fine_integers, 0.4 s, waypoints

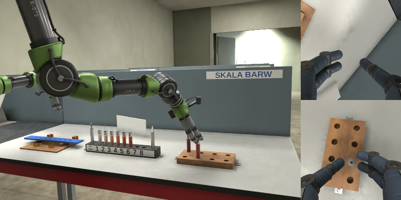R 613 -372 103, 29 -39 -87, -80 -60 0, 21, tips 0 -20 145, 12 18 146, -12 19 147. L 465 442 167, 44 25 -87, 47 76 45, 30, tips 0 24 145, 12 -23 147, -12 -23 147. Base. Camera -157 -962 363, 67 73 -12, 73 -68 -4
61267,-37246,10270,25363,-12654,6613,2101,0,-1966,14543,1152,1819,14647,-1151,1872,14659,46514,44176,16670,8307,26062,5379,2994,0,2410,14545,1152,-2278,14664,-1151,-2311,14664,0,0,0

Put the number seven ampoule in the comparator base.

61247,-37211,8842,25355,-12644,6662,2060,0,-1909,14536,1151,1830,14642,-1152,1951,14655,46505,44187,16666,8305,26063,5381,3052,0,2433,14458,1151,-2314,14673,-1151,-2347,14673,-58,-45,1
